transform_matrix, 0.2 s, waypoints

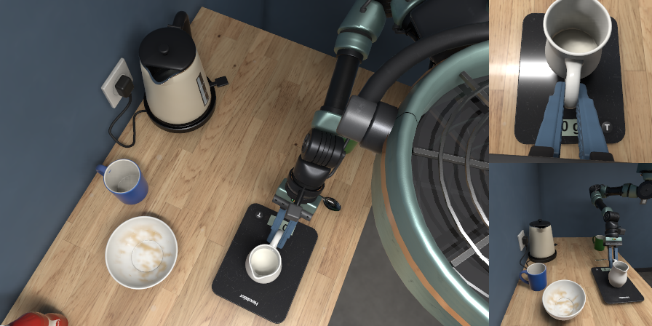R 296 230 75, 4 56 -83, 100 -8 0, 12. Camera 293 417 947, 14 -33 -93, -91 -42 1
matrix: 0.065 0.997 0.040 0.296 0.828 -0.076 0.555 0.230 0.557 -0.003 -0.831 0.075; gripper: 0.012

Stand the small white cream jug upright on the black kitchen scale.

matrix: 0.064 0.997 0.040 0.296 0.825 -0.076 0.560 0.230 0.562 -0.002 -0.827 0.070; gripper: 0.000
